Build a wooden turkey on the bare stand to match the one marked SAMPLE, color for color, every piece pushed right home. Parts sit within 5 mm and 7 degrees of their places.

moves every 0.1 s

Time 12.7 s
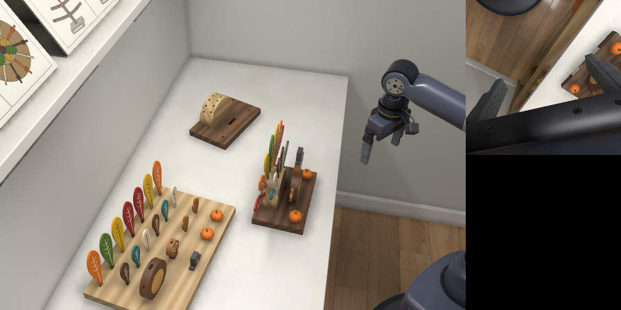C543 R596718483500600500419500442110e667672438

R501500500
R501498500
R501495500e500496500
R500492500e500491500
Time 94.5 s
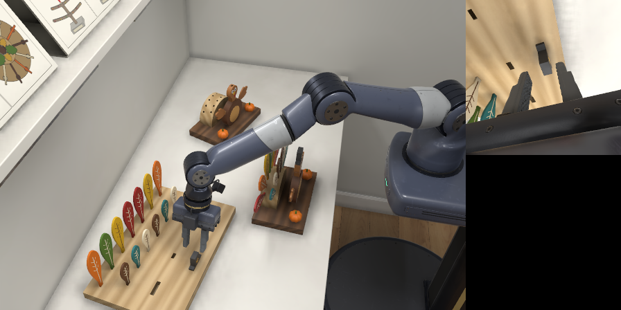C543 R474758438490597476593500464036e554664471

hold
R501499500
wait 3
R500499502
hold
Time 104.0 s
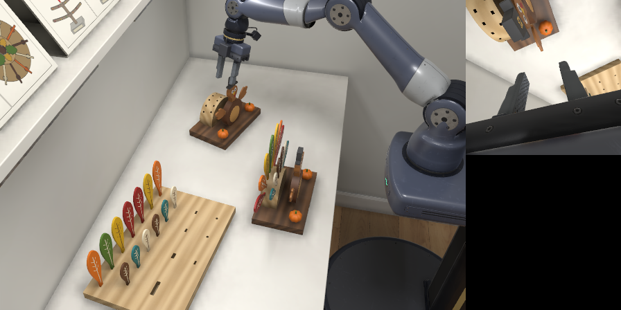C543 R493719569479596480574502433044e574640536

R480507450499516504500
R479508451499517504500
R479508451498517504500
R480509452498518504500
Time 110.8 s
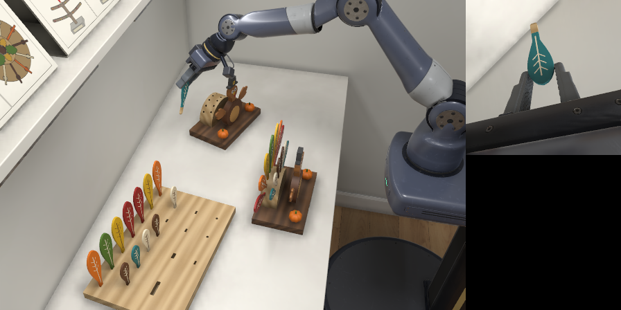C543 R463704544435576496459460418033e575628517

R519508549492502504500
R519509548492502504500
R520510548493502504500
R520512548493501503500
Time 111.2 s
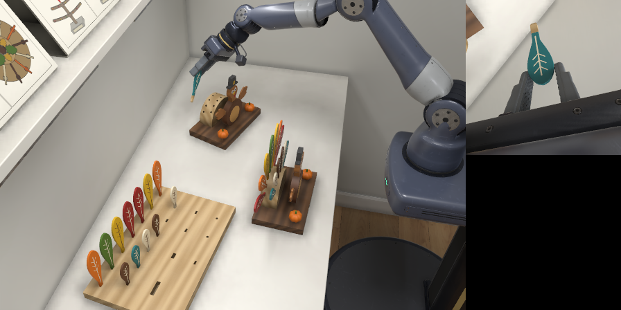C543 R473709567430571489459447426033e578631530

R520513548493501504500
R521514547493502504500
R521515546493502503500
R521516545494502503500
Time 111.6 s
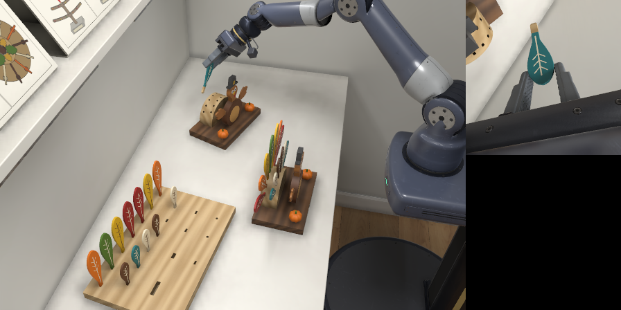C543 R481715587427566483460438432033e580639544

R522519546494502503500
R523519544494502504500
R523521542494502503500
R524523541495501503500
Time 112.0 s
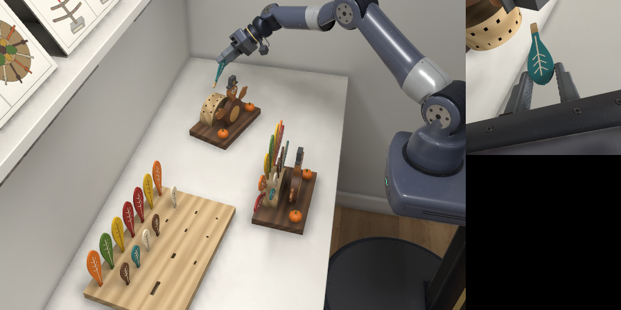C543 R491725607423560479461430439033e584652557

R525526539495501503500
R525527535495502503500
R524527525496501502500
R521524515497501501500
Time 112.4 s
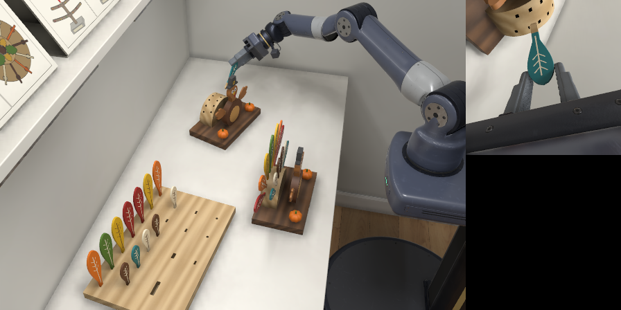C543 R502737620421556476463425445033e589668567

R515518505
R509512499499500501500
R504505497
R502502498500500500500
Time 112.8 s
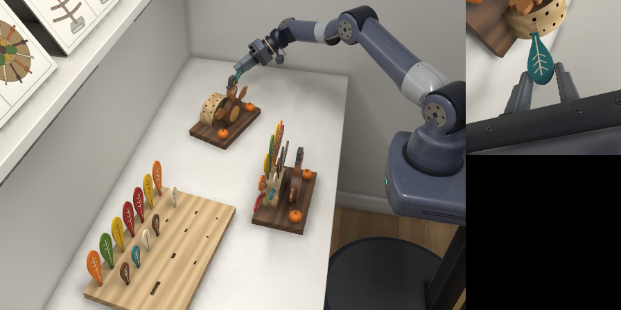C543 R505742620420555476464424446033e591671569

R501499499
hold
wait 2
R501499498
hold
